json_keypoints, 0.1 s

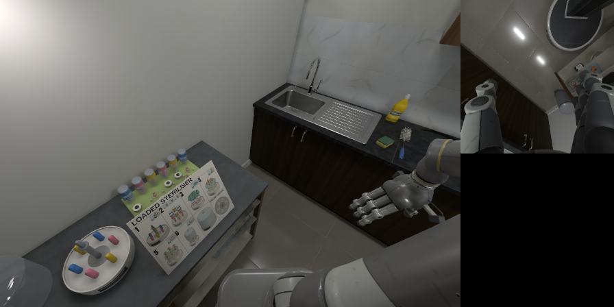R 326 -390 303, 0 0 -100, 0 100 0, 152, tips 0 -92 176, 30 90 178, 0 90 178, -30 90 178. Base. Camera 23 155 906, 71 -1 -70, -2 -100 0
{"arm": {"points": [326.4, -390.0, 423.2, 326.1, -476.1, 303.2, 326.2, -303.8, 303.3], "thumb": [0.0, -92.4, 176.0], "index": [30.3, 90.1, 178.2], "middle": [0.0, 90.1, 178.2], "ring": [-30.3, 90.1, 178.2]}, "base": [0.0, 0.0, 0.000]}

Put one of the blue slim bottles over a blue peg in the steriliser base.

{"arm": {"points": [325.4, -389.8, 423.5, 325.3, -476.0, 303.6, 325.4, -303.7, 303.5]}, "base": [18.0, 1.0, 0.113]}
